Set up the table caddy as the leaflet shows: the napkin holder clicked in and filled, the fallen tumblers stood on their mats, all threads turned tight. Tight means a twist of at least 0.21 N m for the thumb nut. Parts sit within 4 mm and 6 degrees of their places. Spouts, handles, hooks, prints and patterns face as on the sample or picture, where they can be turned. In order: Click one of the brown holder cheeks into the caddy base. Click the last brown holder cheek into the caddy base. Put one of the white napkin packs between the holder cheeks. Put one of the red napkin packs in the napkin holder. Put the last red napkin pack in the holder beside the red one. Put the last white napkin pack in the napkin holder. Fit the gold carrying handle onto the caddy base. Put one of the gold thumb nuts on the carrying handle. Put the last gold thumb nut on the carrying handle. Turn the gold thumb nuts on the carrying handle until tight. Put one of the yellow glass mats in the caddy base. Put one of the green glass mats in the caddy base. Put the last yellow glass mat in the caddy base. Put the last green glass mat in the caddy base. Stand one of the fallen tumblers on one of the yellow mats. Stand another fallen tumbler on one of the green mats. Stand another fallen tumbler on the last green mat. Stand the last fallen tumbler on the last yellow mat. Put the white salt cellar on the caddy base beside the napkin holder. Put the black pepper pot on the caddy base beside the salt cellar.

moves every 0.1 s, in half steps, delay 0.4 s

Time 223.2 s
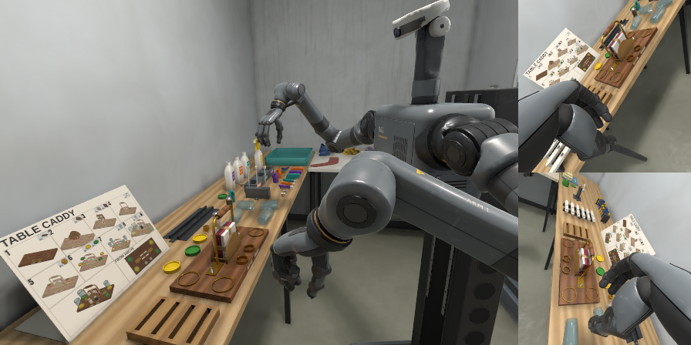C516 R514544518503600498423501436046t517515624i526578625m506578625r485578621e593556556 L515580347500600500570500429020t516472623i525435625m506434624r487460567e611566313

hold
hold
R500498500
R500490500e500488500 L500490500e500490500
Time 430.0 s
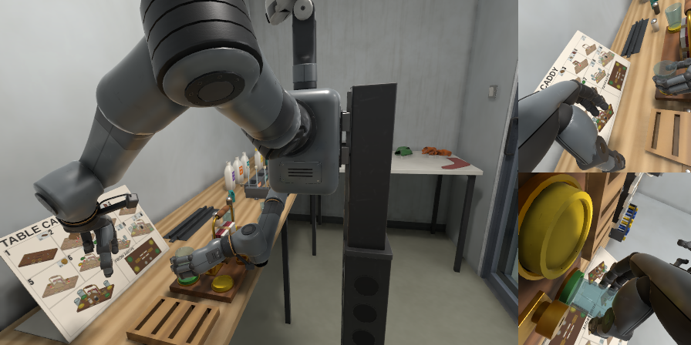C516 R438617422420530552446501416045t516514623i526576624m506576625r485575621e519585499 L413580375500600500546500411072t517498623i528410625m506409624r487460566e489489315

R500498500
hold
R503498501502500499500
R511496502500500493500t501521496
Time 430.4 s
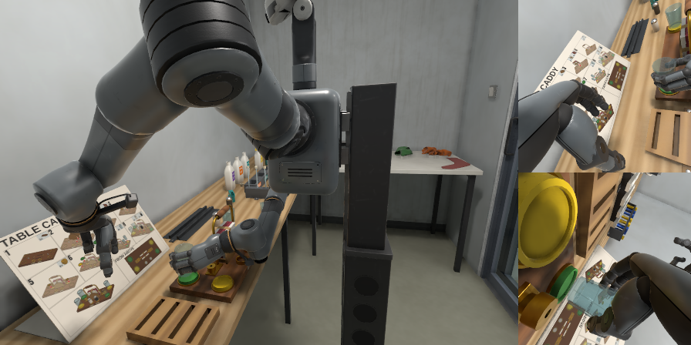C516 R438614422420530552446502416045t518514623i526576624m506576625r485575621e519585499 L413580375500600500546500411072t517498623i528410625m506409624r487460566e489489315

R517498500498500489500
R513506501497500492500
R506518501
R501520502
R500518500
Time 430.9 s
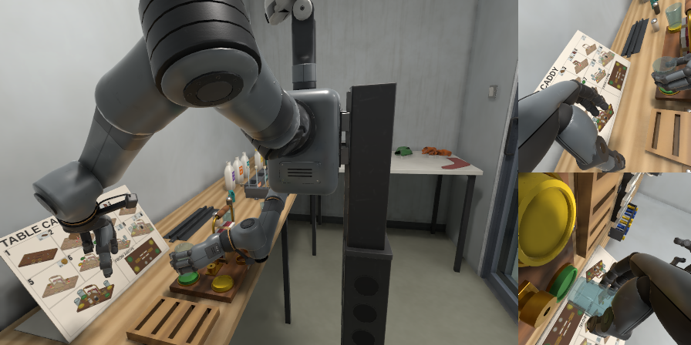C516 R439614422421532552446503416045t518514623i526576624m506576625r485575621e520585499 L413580375500600500546500411072t517498623i528410625m506409624r487460566e489489315

hold
hold
hold
hold
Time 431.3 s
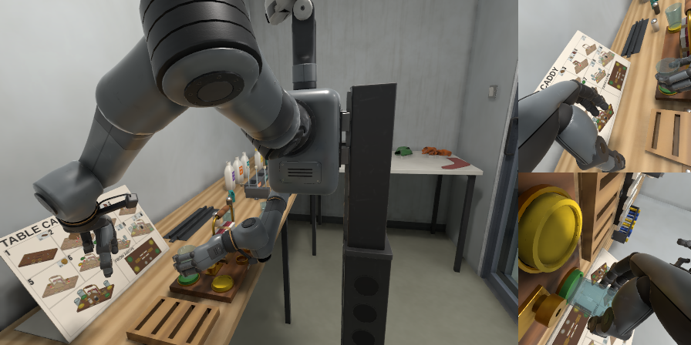C516 R440617422422535552446504416045t517514623i526576624m506576625r485575621e521586500 L413580375500600500546500411072t517498623i528410625m506409624r487460566e489489315

R501496502
R501488502t505521497r499498500
R500480500
R500478500
